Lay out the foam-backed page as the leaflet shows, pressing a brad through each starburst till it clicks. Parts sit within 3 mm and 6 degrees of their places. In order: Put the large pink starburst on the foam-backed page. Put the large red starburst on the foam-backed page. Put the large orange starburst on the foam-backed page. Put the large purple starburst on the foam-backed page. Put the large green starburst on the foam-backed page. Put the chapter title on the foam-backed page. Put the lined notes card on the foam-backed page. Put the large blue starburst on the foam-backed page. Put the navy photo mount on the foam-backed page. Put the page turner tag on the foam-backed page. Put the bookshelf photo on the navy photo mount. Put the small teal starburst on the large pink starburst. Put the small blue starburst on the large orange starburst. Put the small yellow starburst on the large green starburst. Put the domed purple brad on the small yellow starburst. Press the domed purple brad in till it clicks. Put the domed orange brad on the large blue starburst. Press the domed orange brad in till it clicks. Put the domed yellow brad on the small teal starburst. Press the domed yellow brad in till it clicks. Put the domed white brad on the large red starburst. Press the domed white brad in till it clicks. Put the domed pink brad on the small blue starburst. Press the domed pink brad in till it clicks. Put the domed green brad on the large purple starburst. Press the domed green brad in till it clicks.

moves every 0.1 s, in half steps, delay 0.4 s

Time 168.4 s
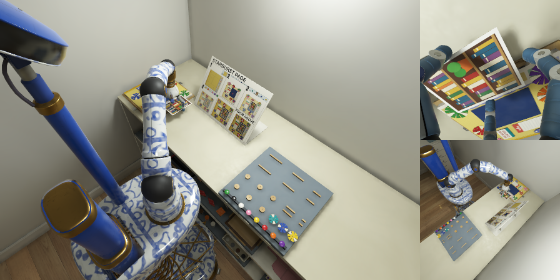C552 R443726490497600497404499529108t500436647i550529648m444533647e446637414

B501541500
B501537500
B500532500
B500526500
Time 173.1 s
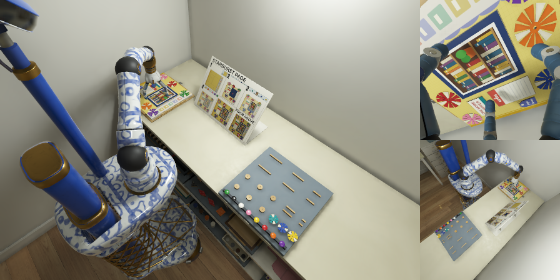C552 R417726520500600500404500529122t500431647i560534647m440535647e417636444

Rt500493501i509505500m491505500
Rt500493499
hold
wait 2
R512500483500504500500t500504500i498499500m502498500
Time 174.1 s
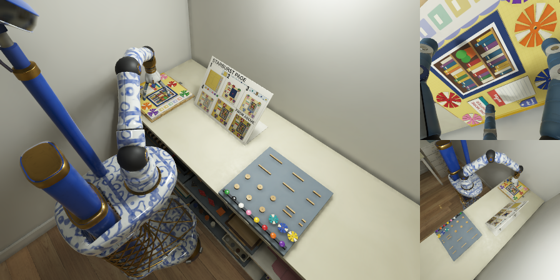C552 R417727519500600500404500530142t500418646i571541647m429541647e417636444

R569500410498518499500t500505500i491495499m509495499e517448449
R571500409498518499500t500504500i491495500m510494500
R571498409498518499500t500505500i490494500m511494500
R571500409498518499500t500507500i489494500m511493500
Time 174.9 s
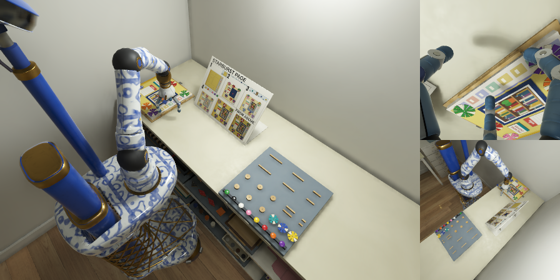C552 R442727488500600501413500550100t500438647i549528647m452528647e426616426

R571500409498518499500t500508500i489494488m511494489
R569500410498518499500t500511495i491495491m504498494e515486465
R571502409498518499500t500512491i497498495m503498496
R568502412498518499500t500511488i498499498m502499498
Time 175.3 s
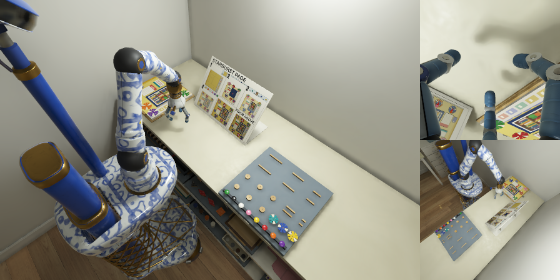C552 R457728468500600501421499561073t500448647i536521643m465520642e431610416

R571500411498518499500t500511491m499500500
R570500413498518499500t500505499i495497498m503499498
R571502411498518499500t500497503i499499500m502499500
R569502410498518499500t500499500
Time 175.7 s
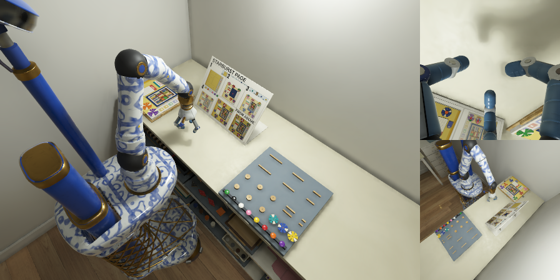C552 R472728449500600501430499571051t500462640i526515633m473516633e436606407

R571500411498518499500t500502496
R571500411498518499500t500501497i499500500
R571502411498518499500t500502498i496498499m504498498
R569502410498518499500t500500499i500501500m500500499e536510496
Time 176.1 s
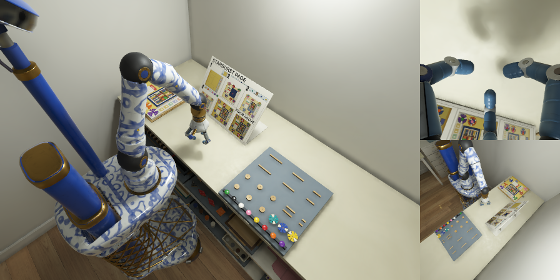C552 R487728430500600501440499580045t500466637i524514632m475515632e441605401

R571502411499518497500t500502498i498499499m502498498
R570502413499518497500t500501499i503501501m498501501
R571502411498518499500i500499500m500500501
R569502410498518499500t500501500i498499499m502499500
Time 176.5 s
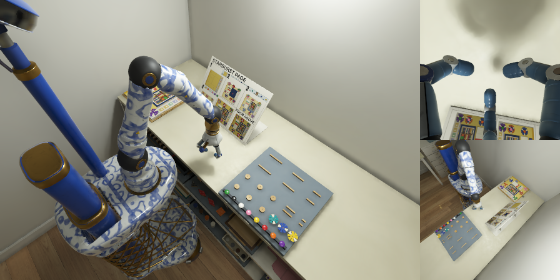C552 R501729411499600501451499587041t500469634i523513632m477514632e448605396

R569502410498518499500
R571502409499520497500
R570502413499518497500i503502501m497502501
R570502413500518500500e556534480
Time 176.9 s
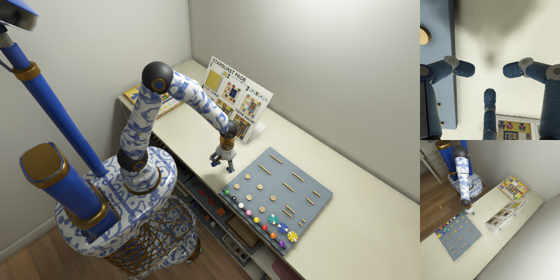C552 R516729392500600500462499593041t500470632i524513632m476514632e458608394

R571502411500518500500e559540479
R571502409499520497500
R571502409499520497500
R571502411499518497500
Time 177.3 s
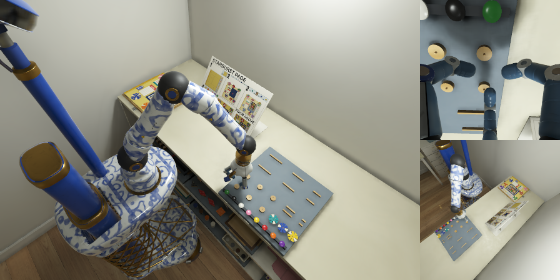C552 R531729373500600500475500597039t500471632i523513631m477513632e469614390

R569504410501518498500
R565502415501518498500
R560502424499516497500
R546502444499512497500
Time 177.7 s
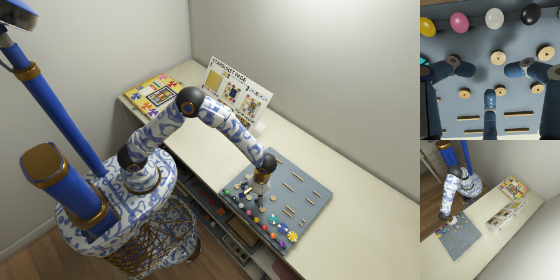C552 R546730354499600500489500599042t500471632i525515632m475515633e482623383

R531502460499508497500
R516500478
hold
hold
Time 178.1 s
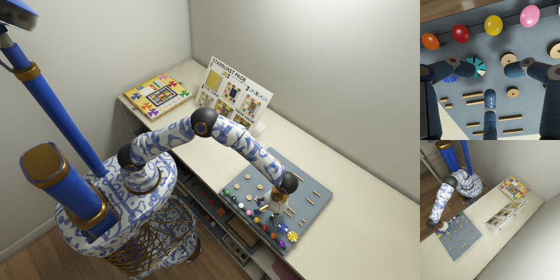C552 R559730337499600500501500600042t500471632i525515632m475515633e493634373

R499500502500500500500
hold
hold
R500514500
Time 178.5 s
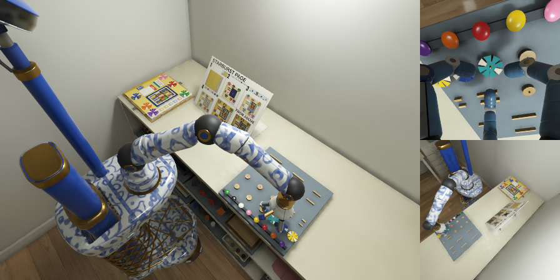C552 R562730333500600500503500600042t500471632i525515632m475515633e495639369

R500526500e509514503
R498530499e509514503
R497522501e508510503
R497512501
hold
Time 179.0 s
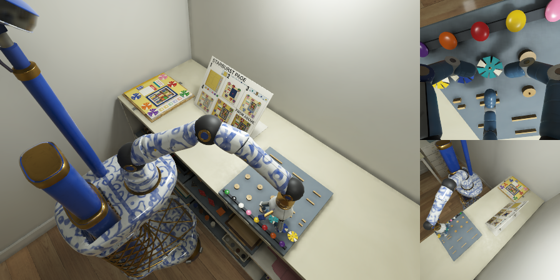C552 R562732333500600500503500600042t500471632i525515632m475515633e496639369

hold
Rt500504500i498499500m502499500
Rt500506500i493496500m507496500
Ri492495500m504497500
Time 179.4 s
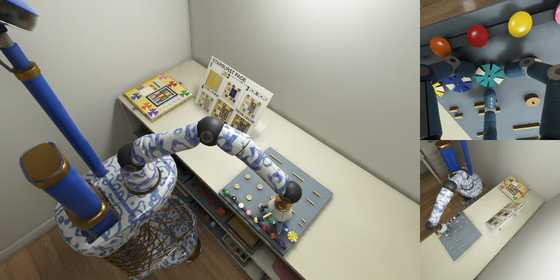C552 R562736333500600500503500600042t500471632i525515632m475515633e497641370

Rt500504500i496498500m504497500
Rt500499500i499499499m501499499
Rt500500499i498499498m503499498
hold
Ri498499499
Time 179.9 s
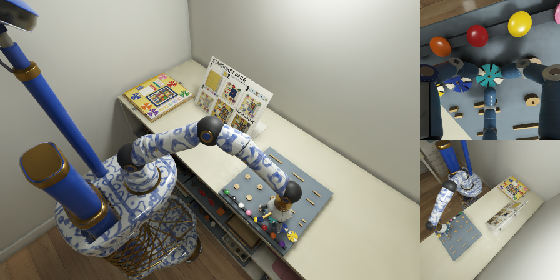C552 R562736333500600500503500600034t500475633i521513633m478512633e497641370

hold
hold
R500494500m502499499
R500488500
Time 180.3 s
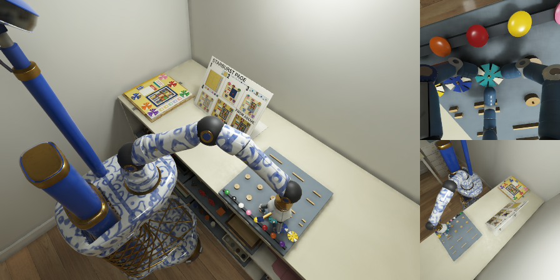C552 R562736333500600500503500600034t500474632i521512633m479512633e497641370

R500482500
R500478500
R500478500
R500480500
R501488498
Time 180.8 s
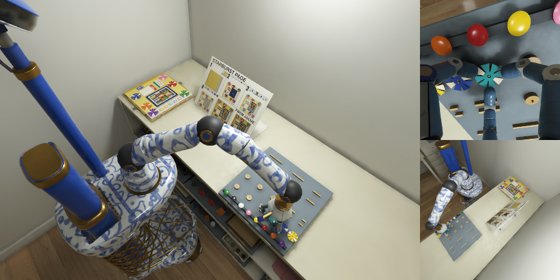C552 R562735333500600500503500600034t500474632i521512633m479512632e497641370

hold
R500500500
hold
hold
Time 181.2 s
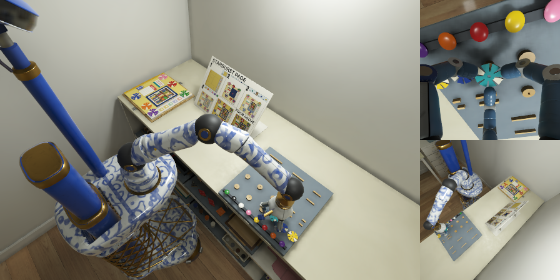C552 R562731333500600500503500600034t500474632i521512633m479512632e496639370

hold
B500503500
B500510500
B500519500
B500529500
B500538500
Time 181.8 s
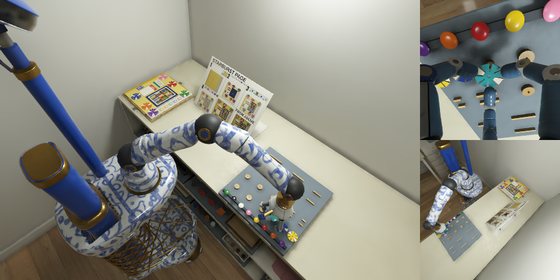C552 R562730333500600500503500600034t500474632i521512633m479512632e495639370

B500546499
B500553499
B501557499
B501560500
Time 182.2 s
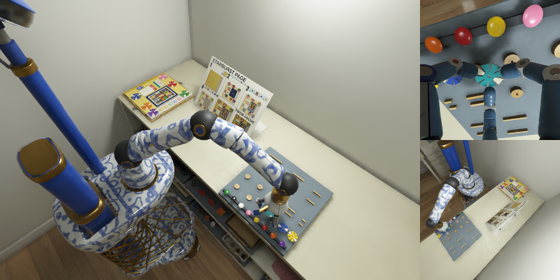C552 R557730339500600500503500600034t500474632i521512633m479512632e490639376

B500559500
B500559499
B500554499
B500550500
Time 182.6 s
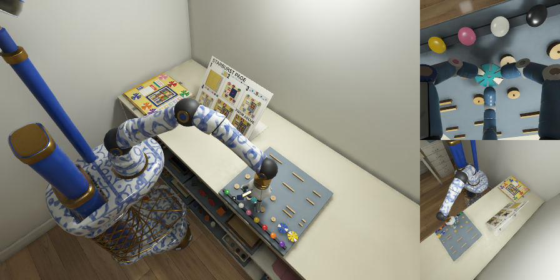C552 R542730354500600500503500600034t500474632i521512633m479512632e476639391

B500541500
B500533500
B500523500
R501500498502500501500 B500513500
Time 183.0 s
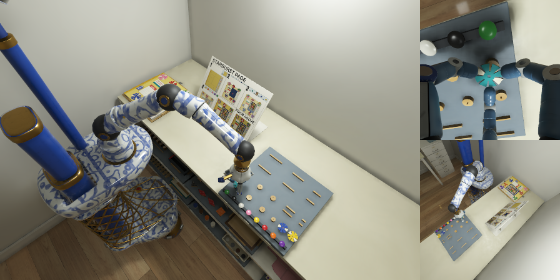C552 R526730372500600500503500600034t500474632i521512633m479512632e459639409

hold
hold
hold
hold
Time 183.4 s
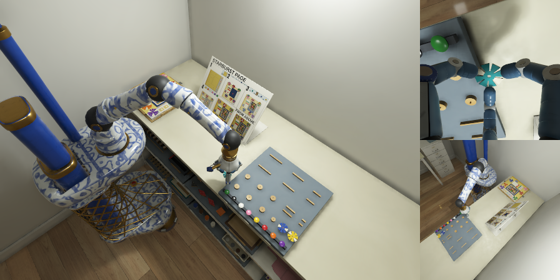C552 R516730383500600500503500600034t500474632i521512633m479512632e449639420

hold
hold
R491500518
R479500539
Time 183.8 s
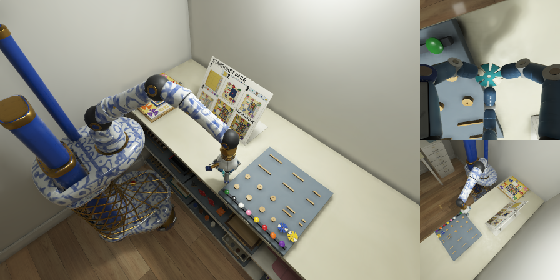C552 R515730383500600500503500600034t500474632i521512633m479512632e449639420

R468498565
R460498581
R453498596
R449500601
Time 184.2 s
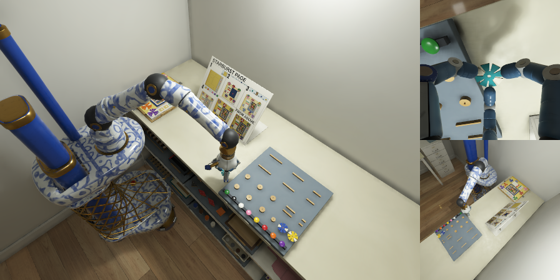C552 R514730386500600501503499600034t500474632i521512633m479512632e448638421

R449500601499500502500e457464561
R449498599
R449498601
R449498601
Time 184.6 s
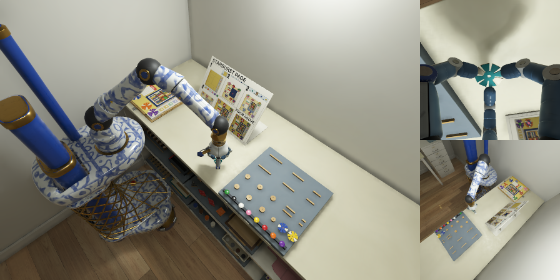C552 R505730403501600500503500600034t500474632i521512633m479512632e441629431

R449500601
R449500601
R449500601e454484545
R449498601500498500500
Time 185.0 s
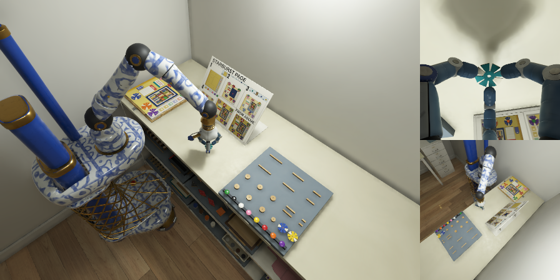C552 R494730425501600500504500600034t500474632i521512633m479512632e432621442

R451500601
R451500601
R449500599
R449500601
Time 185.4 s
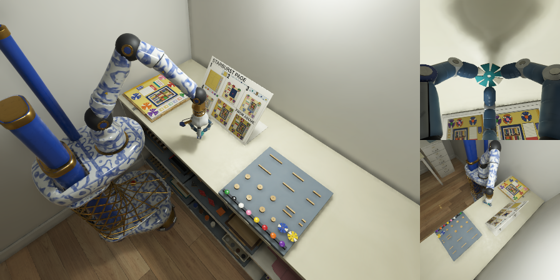C552 R483730446500600500504500600034t500474632i521512633m479512632e422617451

R449500601
R451500601
R451500601e462506540
R449500601
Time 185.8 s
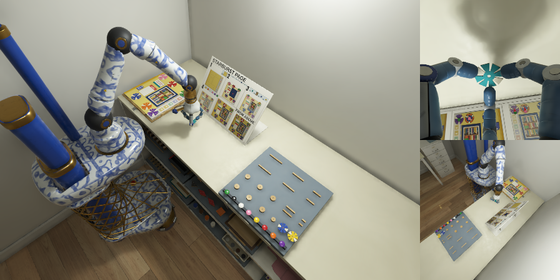C552 R473730467501600500503500600034t500474632i521512633m479512632e413614458

R449500601
R449500599
R451500601
R451500601
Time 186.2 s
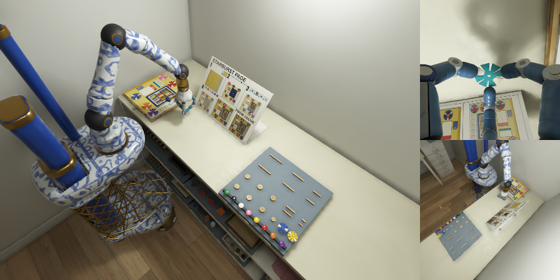C552 R462730489501600499503501600034t500474632i521512633m479512632e405615466

R451500601502500501500e469524540
R449500601e470528542
R448502602e472530541
R451502601e477534541
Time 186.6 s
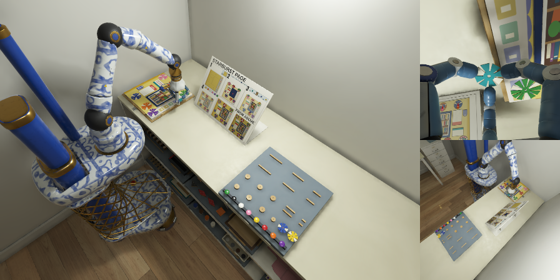C552 R451730510500600499503501600034t500474632i521512633m479512632e398618474

R451500601502502501500e477538539
R451500601e479542539
R451500601
R451502599
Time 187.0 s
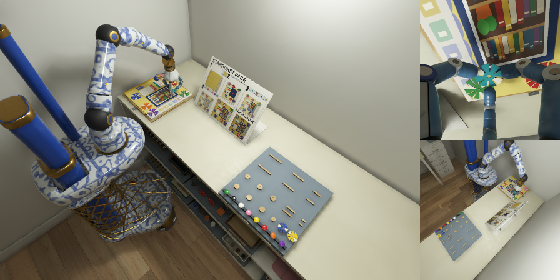C552 R441730529500600499503501600034t500474632i521512633m479512632e392624483

R455502594
R459500585
R468500565
R479500546
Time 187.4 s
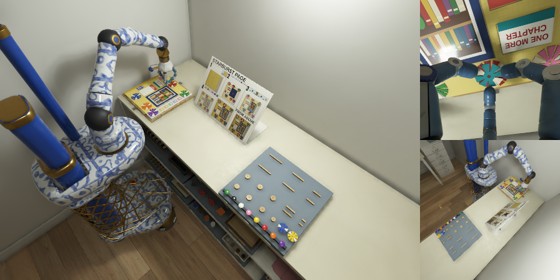C552 R429730553500600499504501600034t500474632i521512633m479512632e387633492

R492500523
R497500508
hold
R500498500502500501500
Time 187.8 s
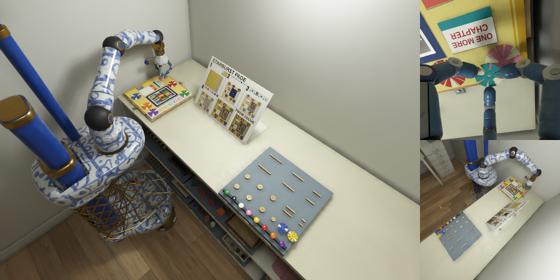C552 R421731569500600499504501600034t500474632i521512633m479512632e386645499

R500502500
R495510502502500501500
R491522507
R490528509
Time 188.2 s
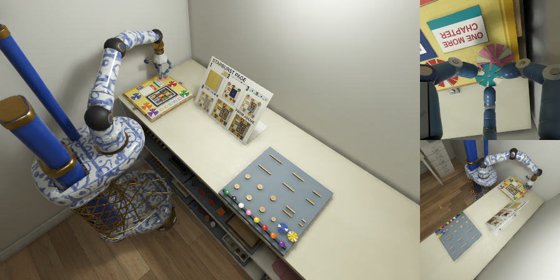C552 R420731571500600499504501600034t500474632i521512633m479512632e387647500

R494528506
R495522502502498501500
R498518499
hold
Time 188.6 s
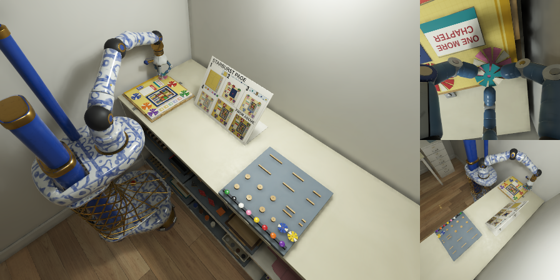C552 R419733572500600500504500600034t500474632i521512633m479512632e386648501

Ri499499499m501499500
Rm501500500
Rt500499500i501500500m499500500
Rt500498500i501501500m499501500
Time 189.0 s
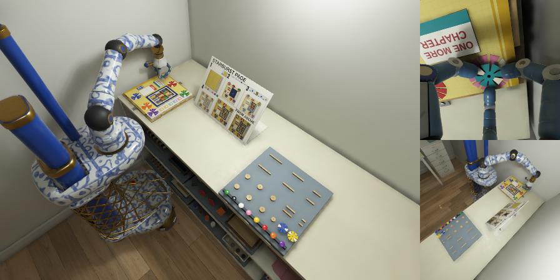C552 R418738573499600501503499600034t500474632i521512633m479512632e386650502

Rt500497500i502501500m498501500
Rt500499500i503502500m498502500
hold
Rm499501500
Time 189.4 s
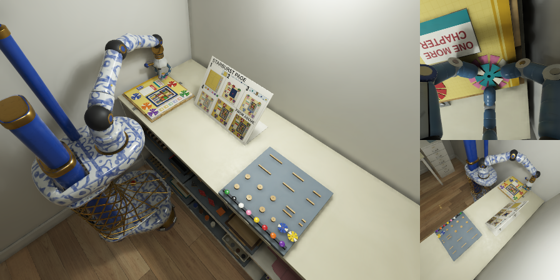C552 R418738572499600501503499600035t500473632i521512632m478512633e386650502

hold
hold
R500496500
R500490500
R500482500
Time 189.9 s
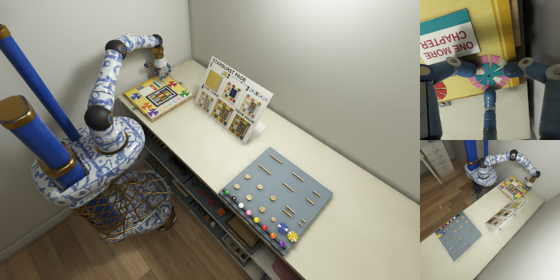C552 R418738572499600501503499600040t500472632i524514633m476514633e386650502

R501474498
R507468488500502500500
R514466473t500499500m499501500e491466484
R527478444498504499500
R539490416498506499500
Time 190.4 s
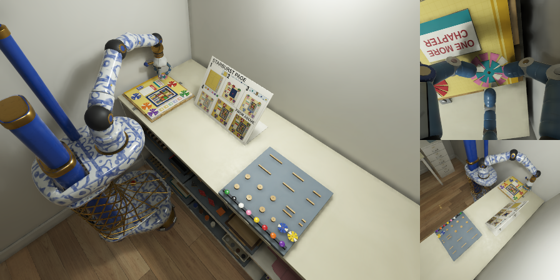C552 R418736572499600501503499600040t500472632i525514633m476514633e386650501

R549496401498508499500
R549498399498508499500
R549498399498508499500
R549498401498508499500
